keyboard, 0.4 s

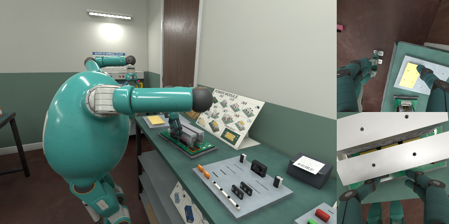R 49 405 872, 17 99 3, 37 -3 -93, 54, tips 0 -36 146, 12 35 147, -12 34 147. L -274 262 1269, -1 100 0, 83 1 56, 105, tips 0 62 145, 12 -61 147, -12 -61 147. Base. Camera 482, 1 31 95, 100 -2 0

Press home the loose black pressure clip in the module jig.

R> d5 f13 s7 k1
